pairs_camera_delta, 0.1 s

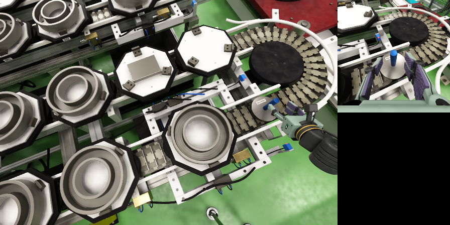R 429 -16 621, 7 -51 86, 100 1 -7, 55. Camera 1575, -5 -33 -94

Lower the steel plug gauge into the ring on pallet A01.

position x=+3 y=-14 z=+36 rotation rx=+0.1 ry=-0.5 rz=+0.1 grip=-13
